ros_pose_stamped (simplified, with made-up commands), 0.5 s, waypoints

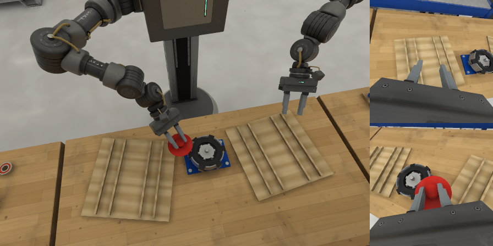R 627 -132 126, 63 37 -68, 50 -87 -1, 31. L 617 291 190, 68 -20 -71, -28 -96 0, 43. Base. Camera 939 -155 833, -48 7 -87, 19 98 -2
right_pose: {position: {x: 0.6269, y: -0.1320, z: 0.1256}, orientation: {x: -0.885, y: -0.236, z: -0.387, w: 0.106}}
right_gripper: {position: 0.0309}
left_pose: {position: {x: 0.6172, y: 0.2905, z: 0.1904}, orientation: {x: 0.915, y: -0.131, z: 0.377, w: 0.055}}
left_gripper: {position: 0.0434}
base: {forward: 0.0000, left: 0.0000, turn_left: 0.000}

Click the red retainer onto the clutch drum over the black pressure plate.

right_pose: {position: {x: 0.6500, y: -0.0590, z: 0.1213}, orientation: {x: -0.885, y: -0.236, z: -0.387, w: 0.106}}
right_gripper: {position: 0.0001}
left_pose: {position: {x: 0.6169, y: 0.2914, z: 0.1902}, orientation: {x: 0.915, y: -0.130, z: 0.377, w: 0.055}}
base: {forward: 0.0001, left: 0.0000, turn_left: 0.001}
